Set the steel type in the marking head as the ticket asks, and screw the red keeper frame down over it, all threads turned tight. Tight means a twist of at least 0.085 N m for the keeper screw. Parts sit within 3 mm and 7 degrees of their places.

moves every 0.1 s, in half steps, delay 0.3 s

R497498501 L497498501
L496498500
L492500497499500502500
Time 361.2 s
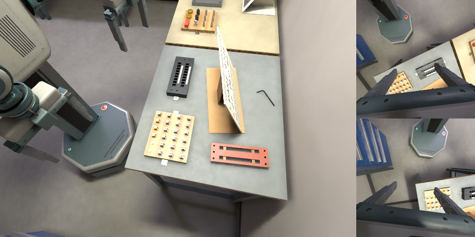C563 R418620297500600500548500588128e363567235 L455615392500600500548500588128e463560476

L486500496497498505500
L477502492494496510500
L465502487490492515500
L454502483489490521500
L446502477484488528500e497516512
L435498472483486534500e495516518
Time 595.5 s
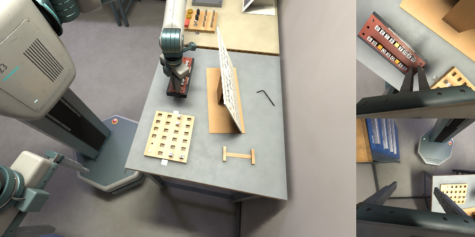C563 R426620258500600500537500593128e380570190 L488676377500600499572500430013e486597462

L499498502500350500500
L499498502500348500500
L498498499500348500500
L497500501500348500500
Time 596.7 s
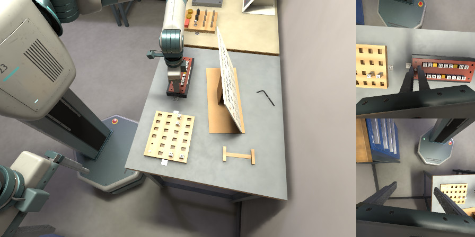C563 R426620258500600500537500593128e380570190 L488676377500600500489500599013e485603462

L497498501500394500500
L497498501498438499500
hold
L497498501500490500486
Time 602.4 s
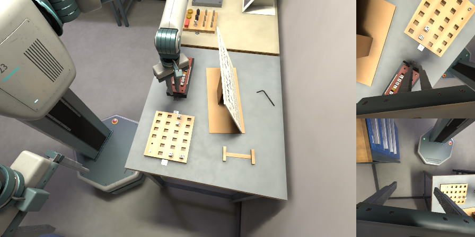C563 R426620258500600500537500593128e380570190 L485670368500600500418500443020e492590454

L452502379500374500500
L449504375500372500500
L450502373500370500500
L449502372498368499500
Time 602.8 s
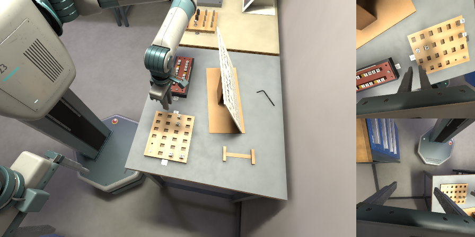C563 R426620258500600500537500593128e380570190 L478670350500600500470500405020e500593434

L449502372498368499500e501530354
L449502372498366499500
L451502381500368500500
L456502394500368500500
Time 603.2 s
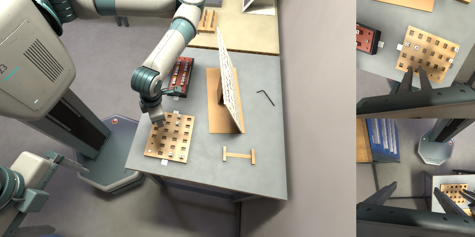C563 R426620258500600500537500593128e380570190 L471671330500600501538501408020e503598411

L465508418498368499500
L476520444498366499500
L484530469498366499500
L493538486498368499500
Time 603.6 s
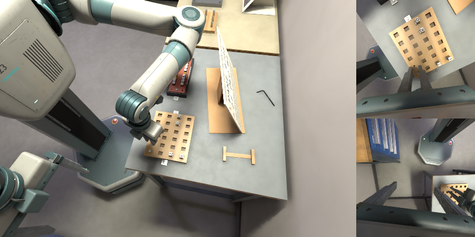C563 R426620258500600500537500593128e380570190 L463671311500600501589500455020e501603389

L496534495500368500500e487550499
L498522499498368499500e489544502
L500510500498390499500e492532505
L499502502498428499500
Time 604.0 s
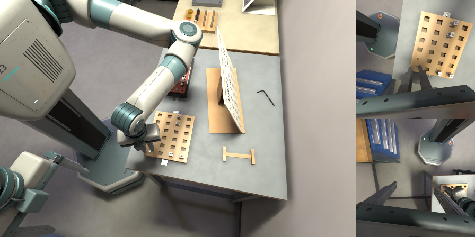C563 R426620258500600500537500593128e380570190 L461676306500600501597500525020e498610381

hold
L498498503500486500500
hold
hold
